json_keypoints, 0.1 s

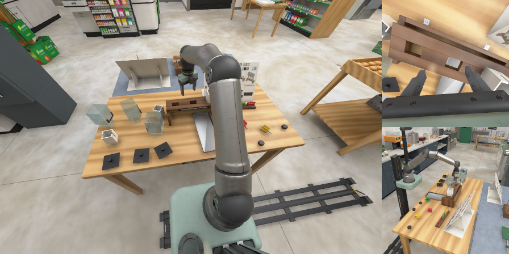R 676 45 228, 0 -1 -100, 44 -90 1, 79. Base. Camera 5 138 741, 59 -10 -80, -16 -99 0
{"arm": {"points": [676.5, 45.7, 348.5, 654.6, 89.0, 228.2, 698.2, 0.7, 228.8]}, "base": [0.0, 0.0, 0.000]}

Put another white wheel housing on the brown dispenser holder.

{"arm": {"points": [678.4, 95.9, 335.5, 650.5, 136.5, 215.5, 706.7, 55.6, 215.5]}}
